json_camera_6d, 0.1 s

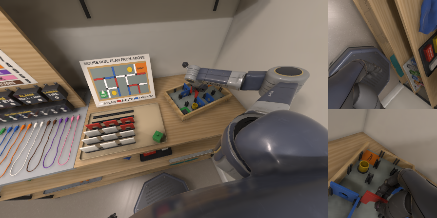R 212 -128 737, -10 42 90, 90 -35 27, 4, tips 15 37 124, 24 55 126, 7 56 126, -10 40 64, -22 39 58. L -256 572 546, 87 -29 40, 31 -31 -90, 96, tips 15 12 123, 21 -106 124, 4 -106 125, -13 -107 122, -28 -104 102. Base. Head -25 52. Camera 1468, 0 -61 -79
{"right": {"position": [0.212, -0.128, 0.737], "rotation": [-0.432, -0.834, 0.344, 0.896, -0.353, 0.269], "gripper": 0.004, "thumb": [0.015, 0.037, 0.124], "index": [0.024, 0.055, 0.126], "middle": [0.007, 0.056, 0.126], "ring": [-0.010, 0.040, 0.064], "little": [-0.022, 0.039, 0.058]}, "left": {"position": [-0.256, 0.572, 0.546], "rotation": [-0.387, -0.904, 0.183, 0.308, -0.314, -0.898], "gripper": 0.096, "thumb": [0.015, 0.012, 0.123], "index": [0.021, -0.106, 0.124], "middle": [0.004, -0.106, 0.125], "ring": [-0.013, -0.107, 0.122], "little": [-0.028, -0.104, 0.102]}, "base": [0.000, 0.000, 0.000], "head": [-0.434, 0.913]}

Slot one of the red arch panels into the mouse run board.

{"right": {"position": [0.211, -0.125, 0.745], "rotation": [-0.436, -0.822, 0.366, 0.896, -0.358, 0.263], "gripper": 0.000, "thumb": [0.015, 0.039, 0.124], "index": [0.024, 0.054, 0.125], "middle": [0.006, 0.055, 0.125], "ring": [-0.010, 0.040, 0.064], "little": [-0.021, 0.039, 0.059]}, "left": {"position": [-0.256, 0.572, 0.546], "rotation": [-0.387, -0.904, 0.183, 0.307, -0.313, -0.899], "gripper": 0.096, "thumb": [0.015, 0.012, 0.123], "index": [0.021, -0.106, 0.124], "middle": [0.004, -0.106, 0.125], "ring": [-0.013, -0.107, 0.122], "little": [-0.028, -0.104, 0.102]}, "base": [0.000, 0.000, 0.000], "head": [-0.434, 0.913]}
